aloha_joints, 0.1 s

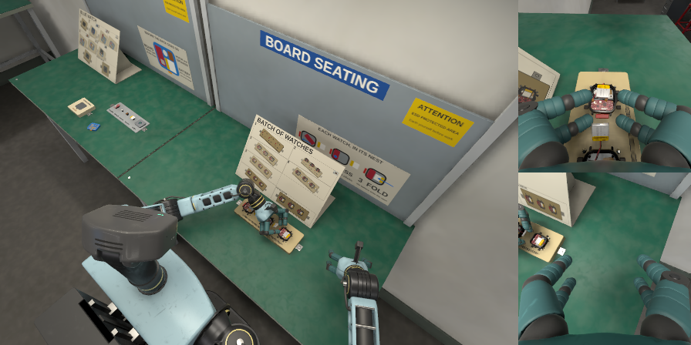R joints 73 92 -70 122 -91 58 -83, 483 -327 985, 51 25 -82, 43 -91 -1, 87, tips 19 -52 131, 19 52 131, -19 52 131, -19 -52 131. L joints 34 13 -40 85 -105 69 -145, 488 -74 860, 0 -82 -57, -100 -1 0, 28, tips 19 22 109, 19 -22 109, -19 -22 109, -19 22 109. Torso joints 661. Base. Camera 63 -309 1891, 46 38 -81, 64 -77 0
[0.590, 0.235, -0.690, 1.490, -1.831, 1.203, -2.525, 0.25, 0.019, 0.022, 0.109, 0.019, -0.022, 0.109, -0.019, -0.022, 0.109, -0.019, 0.022, 0.109, 1.280, 1.599, -1.224, 2.133, -1.597, 1.007, -1.455, 0.78, 0.019, -0.052, 0.131, 0.019, 0.052, 0.131, -0.019, 0.052, 0.131, -0.019, -0.052, 0.131, 0.661, 0.000, 0.000, 0.000]

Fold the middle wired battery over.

[0.637, 0.258, -0.761, 1.573, -1.935, 1.272, -2.376, 0.25, 0.019, 0.022, 0.109, 0.019, -0.022, 0.109, -0.019, -0.022, 0.109, -0.019, 0.022, 0.109, 1.280, 1.599, -1.223, 2.135, -1.597, 1.007, -1.454, 0.78, 0.019, -0.052, 0.131, 0.019, 0.052, 0.131, -0.019, 0.052, 0.131, -0.019, -0.051, 0.131, 0.661, 0.000, 0.000, 0.000]
